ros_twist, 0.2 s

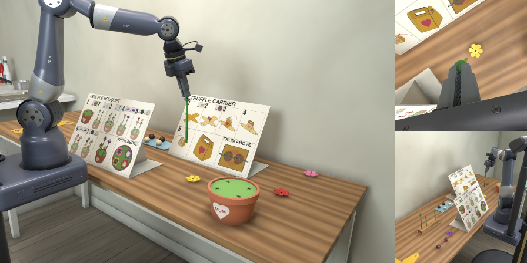R 406 -336 324, 31 -8 -95, -28 -96 -1, 5. Base. Camera -391 -1005 475, 76 59 -27, 61 -79 2

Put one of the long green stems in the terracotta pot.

twist: {linear: {x: -0.066, y: -0.233, z: -0.018}, angular: {x: 0.04, y: 0.00, z: -0.42}}
gripper: {position: 0.000}
cmd_vel: {linear: {x: 0.000, y: 0.000}, angular: {z: 0.00}}
